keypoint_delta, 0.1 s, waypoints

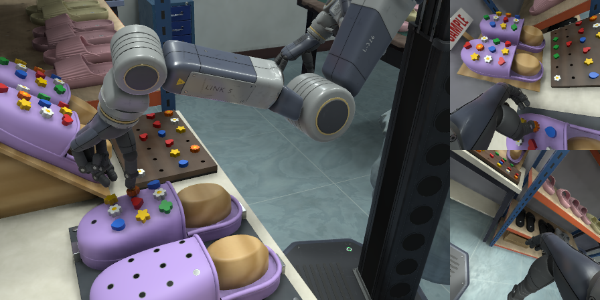R 201 511 1245, 0 100 0, -100 0 -9, 96, tips 15 -12 123, 21 106 124, 4 106 125, -13 107 122, -28 104 102. L -169 425 623, 14 99 -7, 84 -15 -51, 30, tips 15 -24 124, 24 -70 125, 6 -70 126, -10 -40 66, -21 -39 59. Base. Camera 523, 0 51 86, 100 -1 0

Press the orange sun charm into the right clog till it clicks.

R502500502500500500500500500 L507523499504500497496502501t500500500i500500500m500500500r500500499l500500500 B500500500
